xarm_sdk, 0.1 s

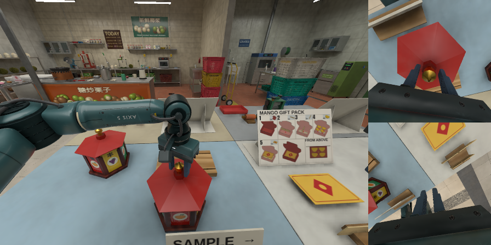R 270 -422 317, 0 0 -100, -39 -92 0, 16. L 396 -2 204, 1 0 -100, 54 84 0, 46. Base. Camera 120 -4 527, 87 -4 -48, -5 -100 0
right.set_servo_cartesian([270.5, -422.3, 316.8, -179.9, 0.3, -22.8])
right.set_gripper_position(123)
left.set_servo_cartesian([396.1, -1.6, 203.8, 179.9, 0.4, 147.4])
left.set_gripper_position(356)
base.move(0.0, 0.0, 0.0)

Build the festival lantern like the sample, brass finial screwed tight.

right.set_servo_cartesian([270.3, -422.5, 316.8, -179.9, 0.3, -22.8])
left.set_servo_cartesian([395.9, -1.9, 203.9, 179.8, 0.5, 147.2])
base.move(0.0, -0.1, 0.0)
